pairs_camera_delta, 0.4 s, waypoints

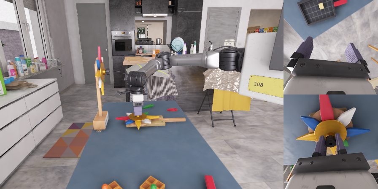R -21 88 844, 1 95 30, -10 -30 95, 28. L 309 42 226, -23 85 48, 60 -26 75, 94. Base. Camera 1159, -1 -95 -30

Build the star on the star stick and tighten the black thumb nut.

R: position x=+0 y=+0 z=+0 rotation rx=+0.6 ry=+47.8 rz=+14.9 grip=-5 | L: position x=+0 y=+0 z=+0 | base forward=+0 left=+0 turn_left=+0.0
